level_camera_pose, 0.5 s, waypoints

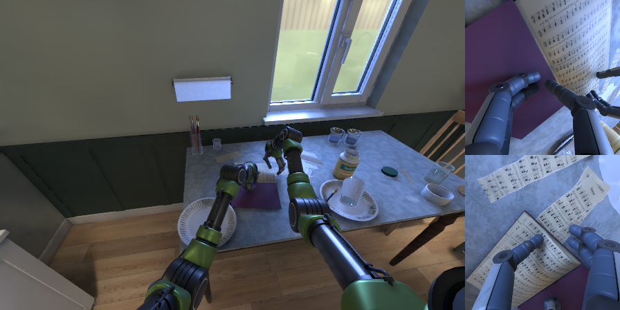R 205 623 720, 5 100 6, 73 1 -68, 39, tips 0 -7 145, 12 49 147, -12 49 147. L 98 618 596, 25 91 33, 56 -41 72, 7, tips 0 13 145, 12 -12 146, -12 -12 147. Camera 1398, 0 60 80, 100 0 0
R551656430505600506573501432039t500500500i500500500m500500500 L524655399525591533556459572007t500500500i500500500m500500500

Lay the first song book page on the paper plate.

R552655427506600504573498432039 L524655399525591533556459572011i500498501m500497501
